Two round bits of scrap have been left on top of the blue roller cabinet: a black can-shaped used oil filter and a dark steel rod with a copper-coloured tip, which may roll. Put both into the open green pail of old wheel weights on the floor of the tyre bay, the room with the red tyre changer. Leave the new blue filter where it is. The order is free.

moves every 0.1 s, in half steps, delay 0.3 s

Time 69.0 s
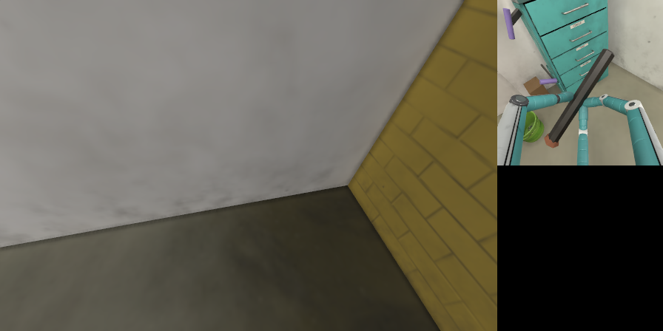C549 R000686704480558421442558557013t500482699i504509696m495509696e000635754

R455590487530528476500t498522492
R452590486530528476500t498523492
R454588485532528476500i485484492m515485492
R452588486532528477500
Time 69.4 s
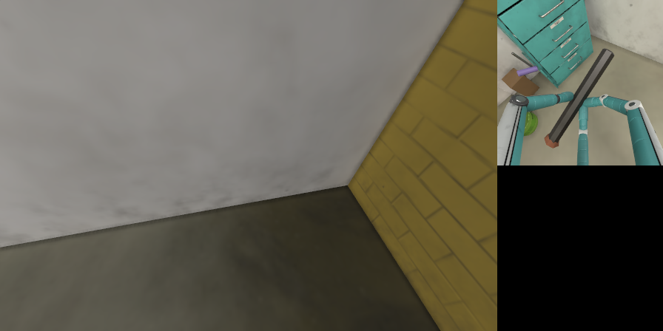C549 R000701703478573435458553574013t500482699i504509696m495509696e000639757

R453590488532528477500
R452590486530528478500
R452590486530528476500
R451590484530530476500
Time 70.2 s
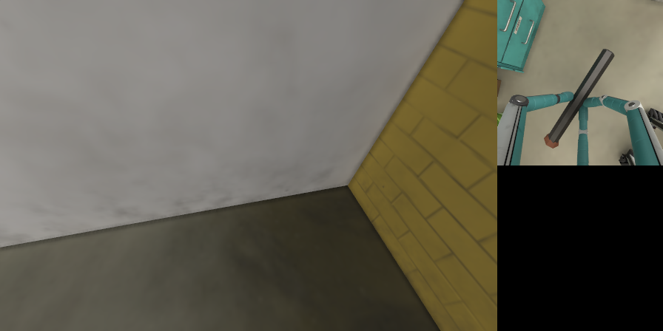C549 R000736700486596475501525597013t500482699i504509696m495509696e000650766

R459574487525524482500
R476544494
hold
R498496501499502498500
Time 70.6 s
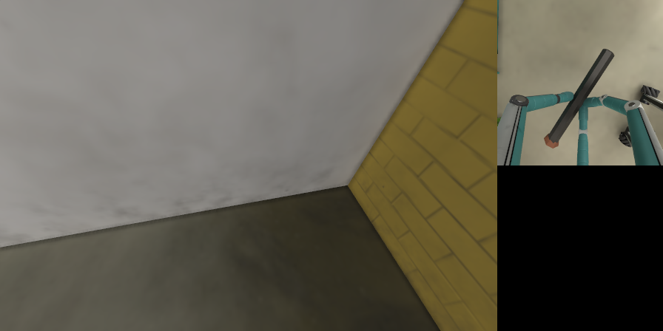C549 R000753698497600496519505598013t500482699i504509696m495509696e000654767

R501494502
hold
hold
B504501502
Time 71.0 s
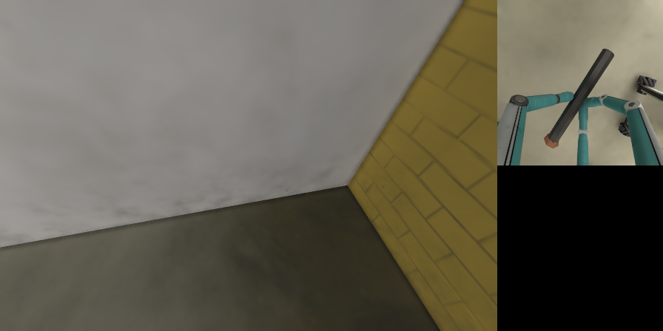C549 R000757698500600500523500597013t500482699i504509696m495509696e000654768

B510503506
B518506511
B526509515
B534512519
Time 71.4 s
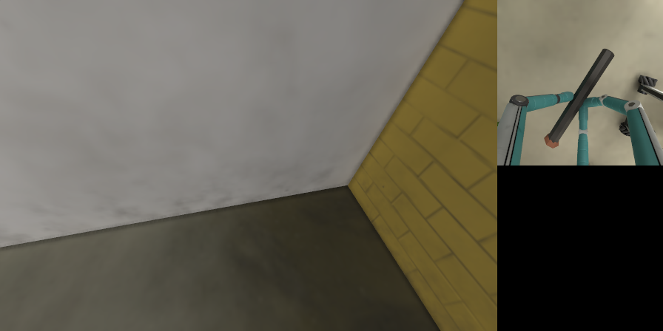C549 R000757697501600500523500597013t500482699i504509696m495509696e000654765

B540515524
B546517528
B552518531
B557520534
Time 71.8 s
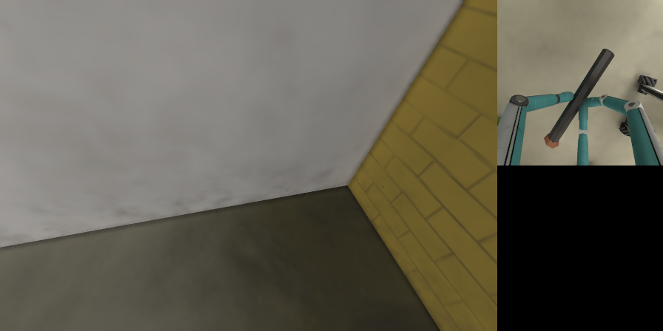C549 R000757686501600500520500598013t500482699i504509696m495509696e000655754

B561522536
B565524538
B568525540
B569526542
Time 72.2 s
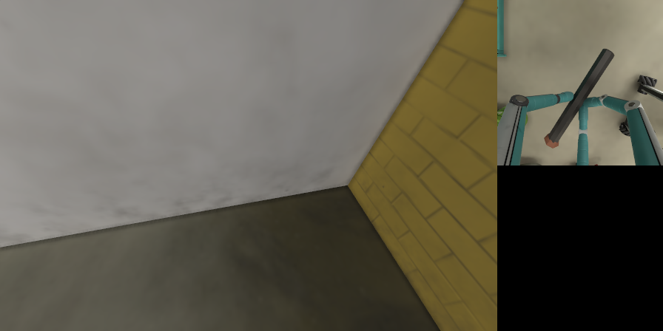C549 R000757665501600500511500599013t500482699i504509696m495509696e000655727

B570526542
B571526542
B570525542
B568525541
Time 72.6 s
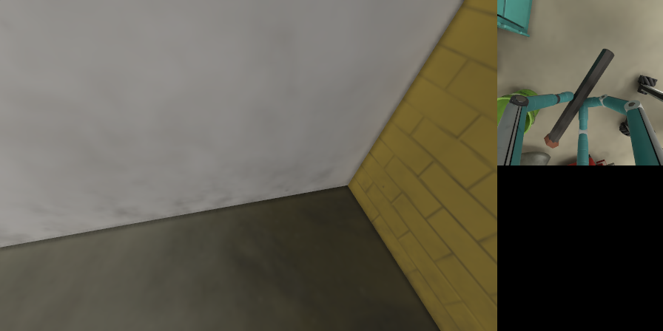C549 R000757636501600500498500600013t500482699i504509696m495509696e000654685

B565524539
B562523537
B558521535
B554519532
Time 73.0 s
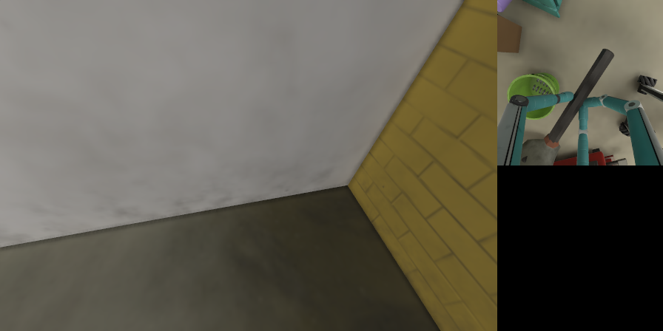C549 R017758616501600500487500599013t500482699i504509696m495509696e000654662

B548517529
B542515525
B535513521
B529510517
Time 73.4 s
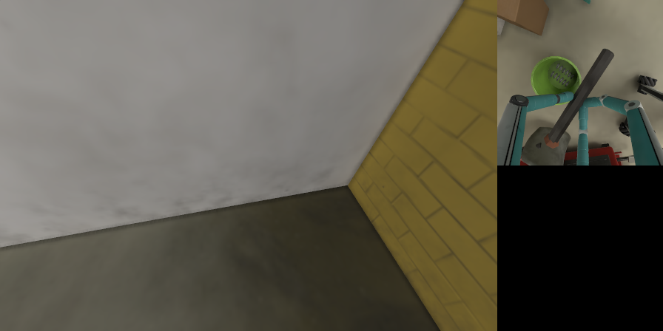C549 R052757601500600500477500597013t500482699i504509696m495509696e000654639

B521507513
B513504508
hold
hold
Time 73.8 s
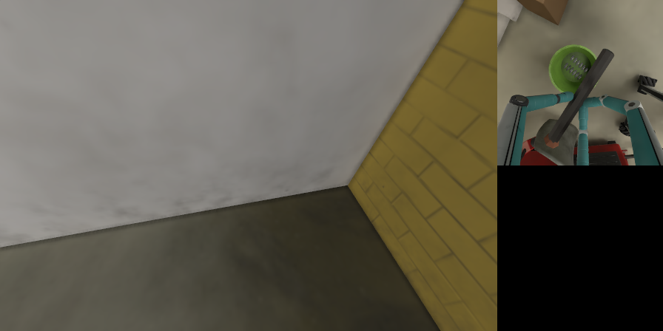C549 R076757592500600500471500596013t500482699i504509696m495509696e000654625

hold
R501498502
R501506504e503518503
R500518504e501536502
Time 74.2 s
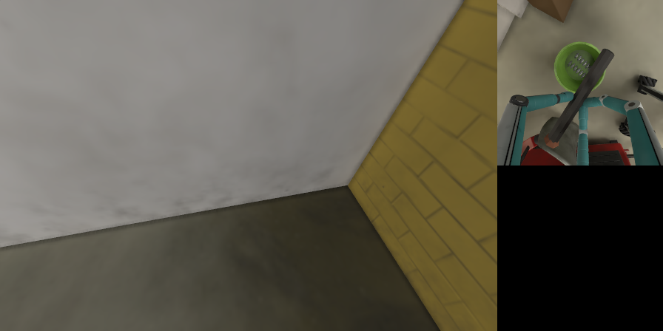C549 R079757591501600500470500595013t500482699i504509696m495509696e000654624

R500534504501500502500e497554499
R499546503e496566495
R499556503e497574492
R500564504e496580495
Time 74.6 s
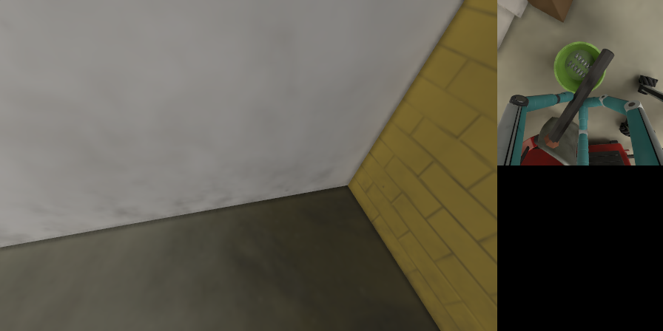C549 R079759592501600500470500595013t500482699i504509696m495509696e000657624

R500564504500500500500e497578492
R500558504e497574491
R498552501e495568487
R499550503500500500500e495568487
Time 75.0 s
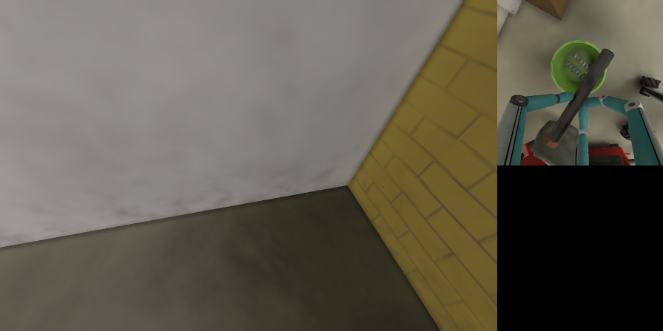C549 R078769592500600501470499595013t500482699i504509696m495509696e000669623

R499548503e494568485
R501550504e494570485
R499552503e494570485
R499550503e494568485
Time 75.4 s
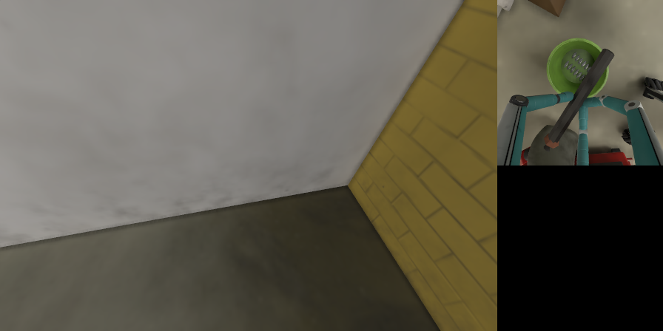C549 R078781593500600502470499595013t500482699i504509696m495509696e000683621

R499550503e495568487
R501546502t500522492i485483491m516485491e496566484
R499548503e496566484
R500548500e496566484
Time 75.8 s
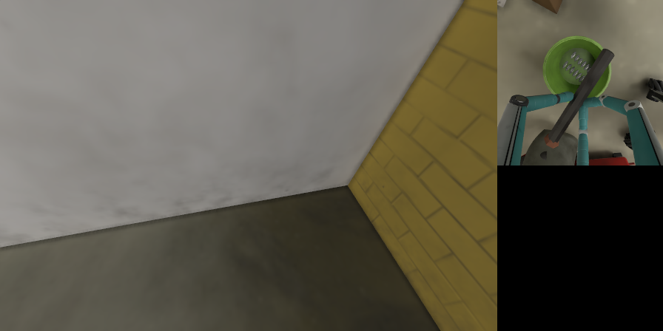C549 R078790593500600502470498595013t500482699i504509696m495509696e000695619

R500546500e496566484
R501546502e497566486
R501544502e497564486
R500542500e497564486
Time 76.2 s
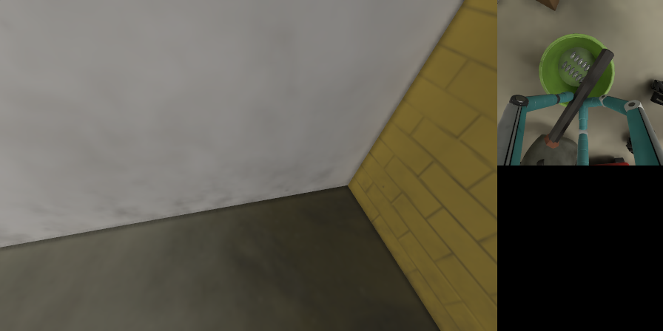C549 R078799593500600501470499595013t500482699i504509696m495509696e000706616

R502540499e497564486
R502542499e497564486
R502540499e497564486
R501532497e496560484
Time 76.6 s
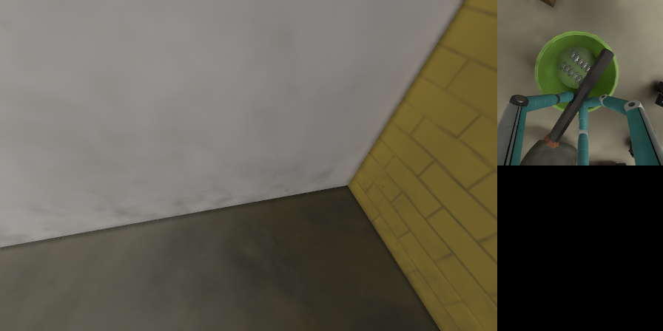C549 R078807593500600501470499595013t500482699i504509696m495509696e000717614

R503522497497500499500e496552484
R503508497e498536490
R503498497
hold
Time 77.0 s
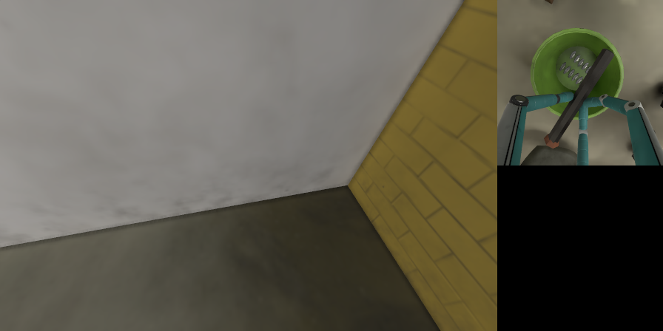C549 R078814592500600502470499595013t500482699i504509696m495509696e000727611

hold
hold
R491532510498496505500
R483564517496494508500
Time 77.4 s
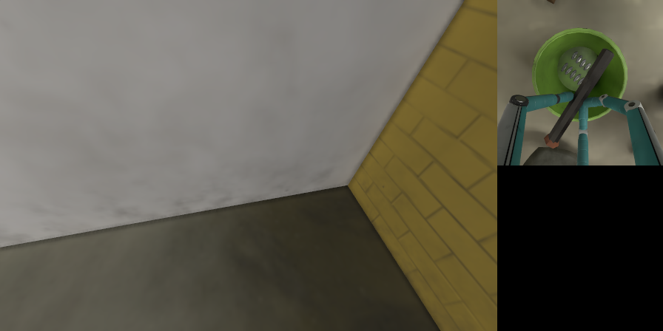C549 R079815591501600500470500595013t500482699i504509696m495509696e000729611

R479596518495492510500
R484604514496494508500
R490604508
R495606504
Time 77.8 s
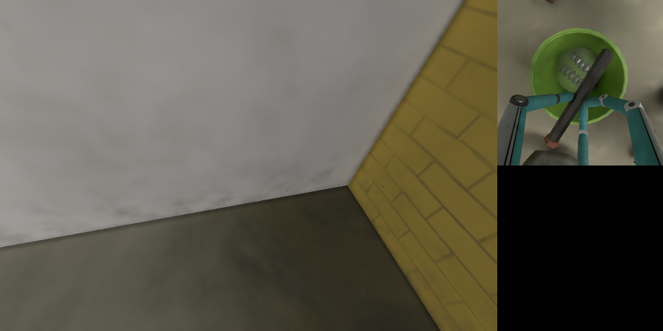C549 R077822593498600500468500595013t500482699i504509696m495509696e000731613

R497606503
R498606501
R499606503
R501604502
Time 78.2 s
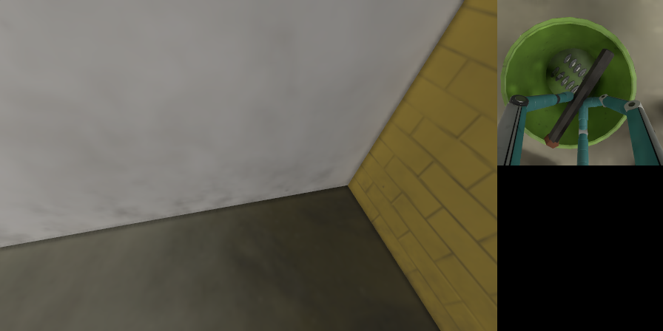C549 R075838594495600499466499594013t500482699i504509696m495509696e000736616

R500604500
R498602501
R498594501
R499582503
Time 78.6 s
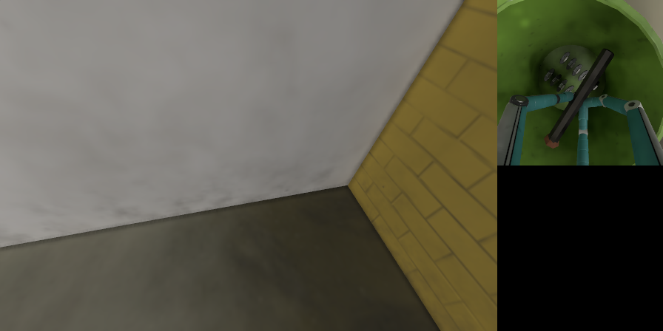C549 R075859594495600499466499594013t500482699i504509696m495509696e004742623

R501566502
R499552503
R500540500
R500532500
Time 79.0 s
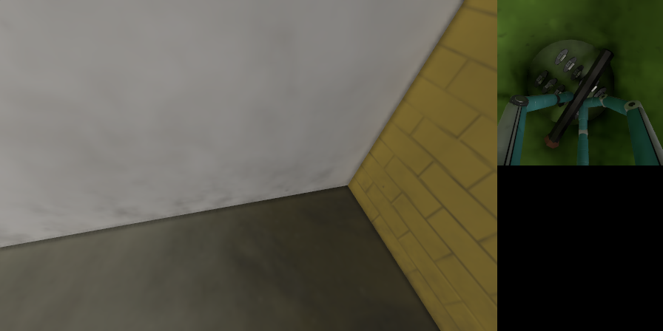C549 R075875594495600499466499594013t500482699i504509696m495509696e015746629

R500520500
hold
Rt500523492i485484491
hold
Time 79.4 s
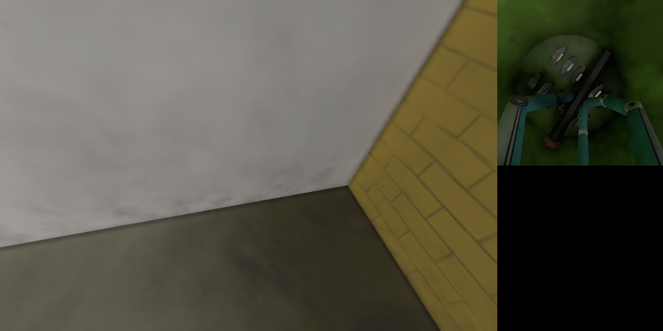C549 R075883594495600499466500594013t500482699i504509696m495509696e023747633

hold
hold
R497502503t500520493i488487493m512487493
Rt500508497i501495499m500494499
Rt500494500i516503503m485503503
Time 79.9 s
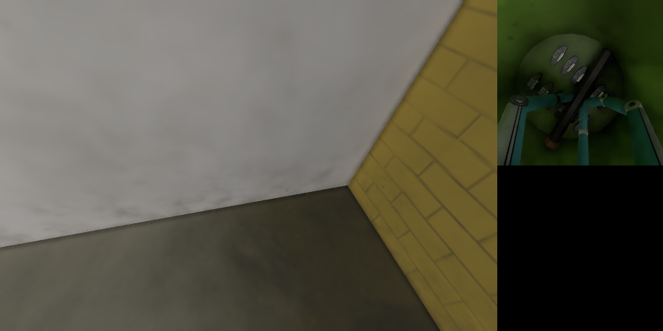C549 R076883593495600498466500594013t500482699i504509696m495509696e023747633

Rt500489501i521506504m480506504
Rt500489501i522506504m478506504
Rt500491501i511504501m489504501
Rt500498500i503500500m497501500
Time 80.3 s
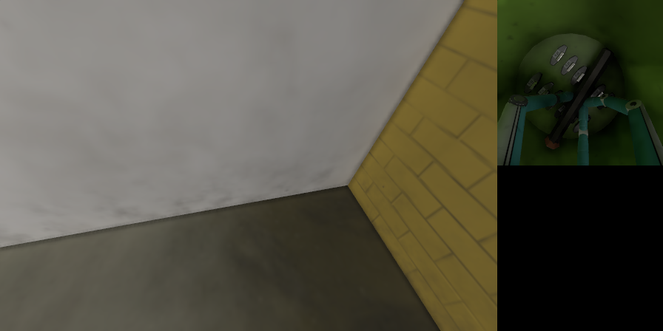C549 R075884594495600498466500594023t500478698i512511697m488510697e024748634

Rt500501500i499499500
R499488503m502499500
R499474503
R498458501i499500500
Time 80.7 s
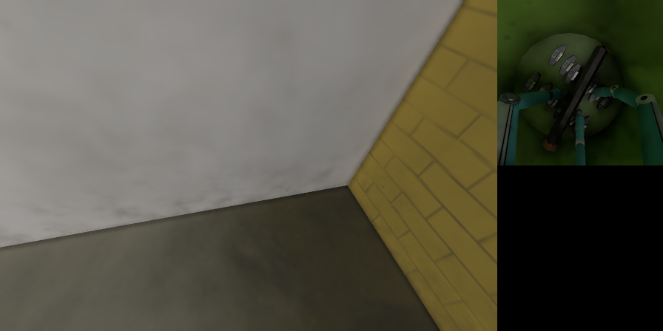C549 R075884594495600498466500594050t500468699i527515699m473515699e024748634

R498444501
R500424500
R501402502
R500380500
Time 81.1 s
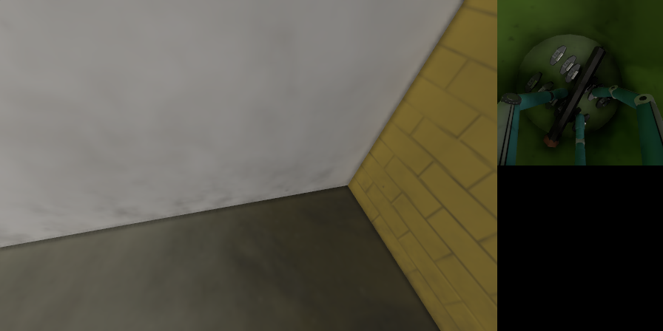C549 R075880594495600498466500594046t500470699i526515700m475514699e017747631

R500366500e428464450
R500358500
R500356500
R499356503
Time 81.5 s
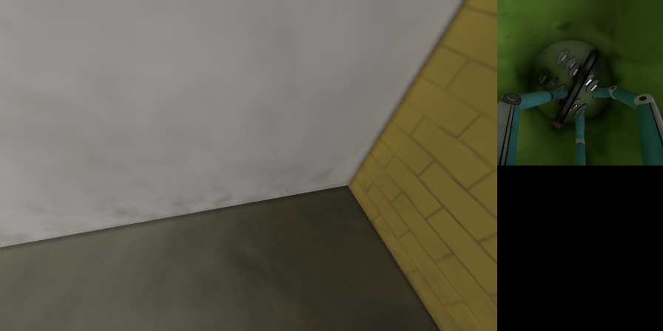C549 R075864594495600498466501594046t500470699i526515700m475514699e004743624

R501354502
R503354501
R501356502
R500380500
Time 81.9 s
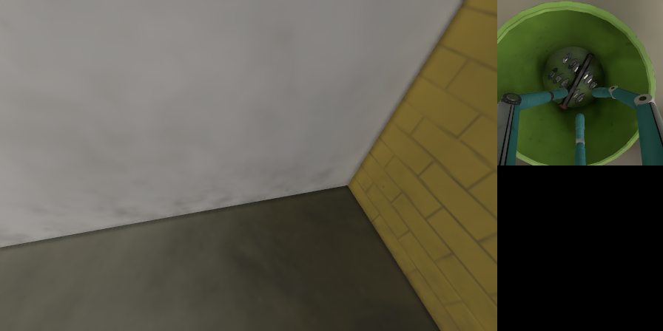C549 R075841594496600498466501594046t500470699i526515700m475514699e000736617

R498424501
R501466502
hold
hold
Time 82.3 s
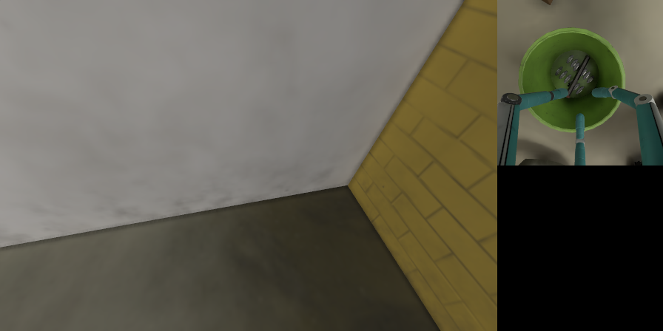C549 R075820594496600498466501594046t500470699i526515700m475514699e000731612

hold
hold
hold
R500498500
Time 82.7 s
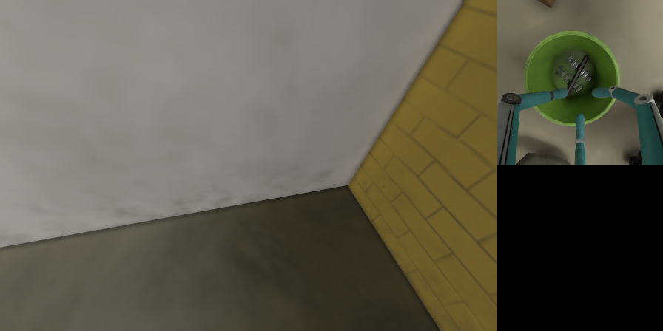C549 R076816594495600498466500594046t500470699i526515700m475514699e000730611

R501498497
hold
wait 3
R502490499
R502478499e505482502
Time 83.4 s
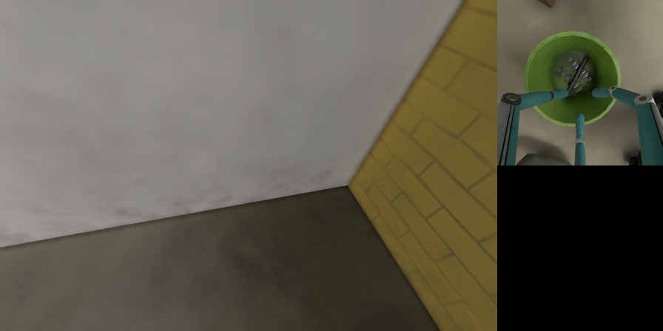C549 R076816593495600498466500594046t500470699i526515700m475514699e000730611

R503464497e506466504
R503450497497500499500e506450511
R502442499e505442513
R502432499e504438516
R502426499e505434513
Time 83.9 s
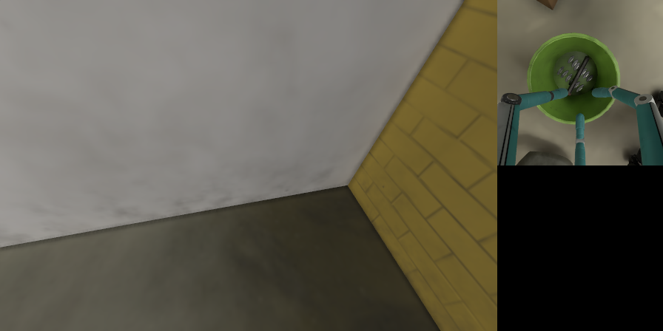C549 R076813593495600498466500594046t500470699i526515700m475514699e000727611

R502432499e506436515
R501440502e506438517
R501444502e506438517
R501444502e506438517
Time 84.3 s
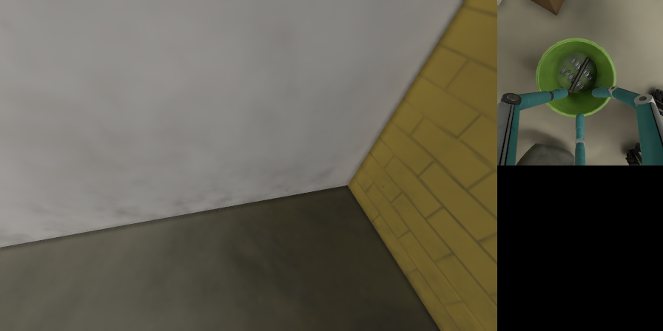C549 R077800592496600497466501594046t500470699i526515700m475514699e000714614

R500444500e506438517
R501446502e507440519
R499444503e507440519
R499446503e507440519
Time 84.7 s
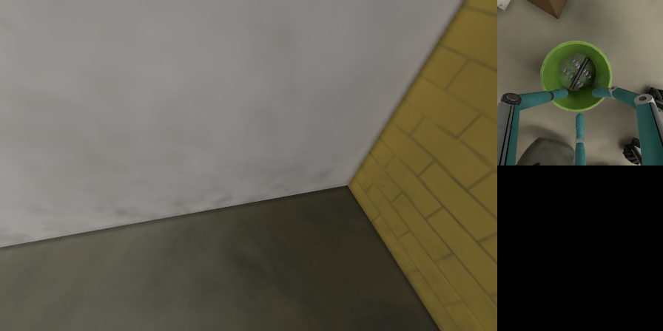C549 R077791592496600497466501594046t500470699i526515700m475514699e000704617

R499448503e507440519
R499448503e507440519
R501444502e507440519
R501446502e509442518
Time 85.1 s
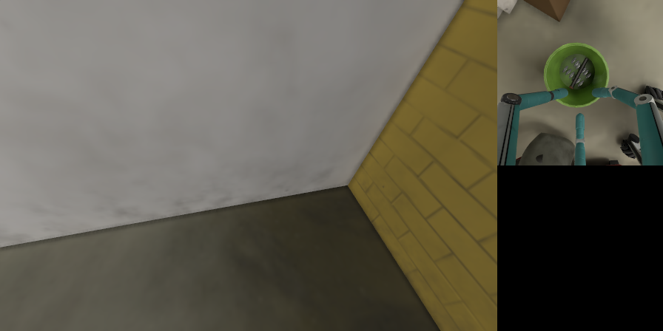C549 R076782592496600497466501594046t500470699i526515700m475514699e000694620

R500448504e509444518
R499450503e509444518
R499450503e509444520
R499448503e509442520
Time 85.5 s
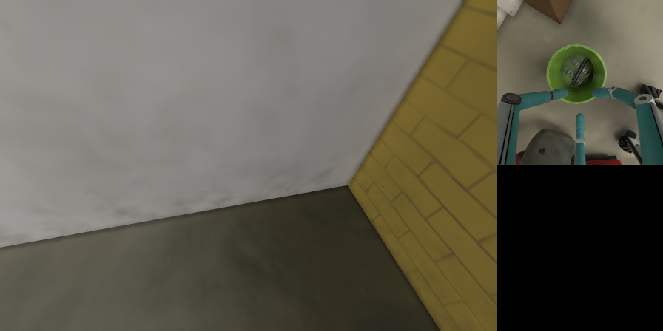C549 R076775592496600497466501594046t500470699i526515700m475514699e000686622

R498450505e509444520
R500448504e511444519
R500452504e512446521
R500460504501500502500e516448522
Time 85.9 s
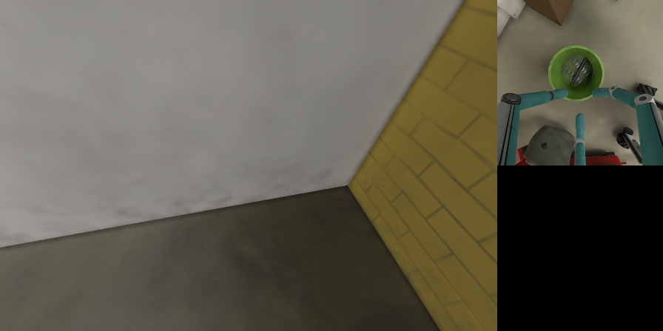C549 R076766593496600497466501594046t500470699i526515700m475514699e000674626

R498470505e516458520
Re512476515
hold
R499496503500500500500
